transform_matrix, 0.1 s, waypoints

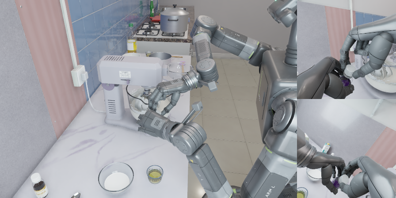R 439 165 229, 36 32 -88, 78 41 47, 17, tips 16 29 124, 24 61 125, 7 62 125, -10 43 56, -22 42 51. L 460 172 181, 33 -64 -69, -90 2 -44, 19, tips 17 -26 124, 22 -58 125, 5 -63 125, -12 -63 121, -28 -58 109. Camera 264 775 666, 28 -81 -52, -95 -32 -1
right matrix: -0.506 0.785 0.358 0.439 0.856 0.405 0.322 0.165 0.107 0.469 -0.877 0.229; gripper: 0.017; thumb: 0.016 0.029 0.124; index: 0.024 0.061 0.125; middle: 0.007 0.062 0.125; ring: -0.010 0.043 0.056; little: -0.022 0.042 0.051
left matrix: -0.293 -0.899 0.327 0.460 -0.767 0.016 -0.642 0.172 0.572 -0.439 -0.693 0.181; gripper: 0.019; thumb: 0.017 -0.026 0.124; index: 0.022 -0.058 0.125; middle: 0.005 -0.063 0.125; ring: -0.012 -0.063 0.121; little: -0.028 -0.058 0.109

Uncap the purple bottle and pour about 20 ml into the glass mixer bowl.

right matrix: -0.808 0.466 0.361 0.440 0.579 0.742 0.338 0.164 -0.111 0.482 -0.869 0.229; gripper: 0.002; thumb: 0.018 0.053 0.115; index: 0.021 0.050 0.121; middle: 0.006 0.052 0.120; ring: -0.011 0.042 0.056; little: -0.022 0.041 0.051
left matrix: -0.294 -0.897 0.329 0.460 -0.764 0.014 -0.645 0.173 0.574 -0.441 -0.690 0.182; gripper: 0.005; thumb: 0.013 -0.059 0.111; index: 0.020 -0.043 0.119; middle: 0.005 -0.051 0.120; ring: -0.011 -0.055 0.119
